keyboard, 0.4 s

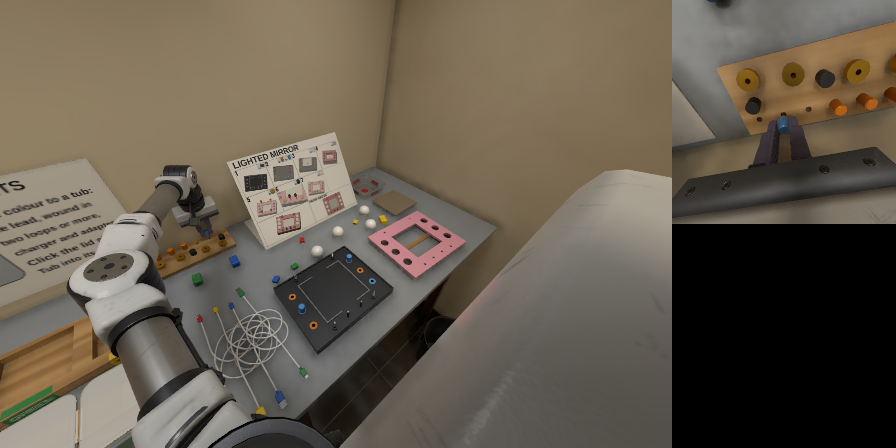R -441 526 578, -11 99 13, -77 0 -63, 15. Base. Head -38 40. Camera 574, 0 65 76, 100 0 0

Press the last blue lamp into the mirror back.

> d45 r31 s15 x6
